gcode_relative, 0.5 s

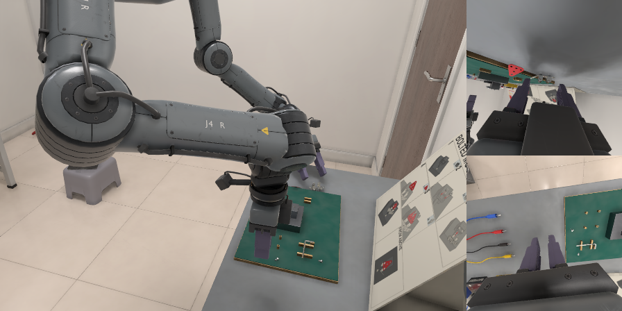R 336 -268 123, 0 0 -100, 0 100 0, 20. L 434 183 38, 45 -65 -61, 82 57 0, 56. Base. Camera 380 -805 629, -18 85 -49, 97 22 3

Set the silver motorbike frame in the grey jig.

T2 G91 G1 X9.4 Y-12.5 Z-14.7 A-0.6 B0.2 C0.2 S38.0
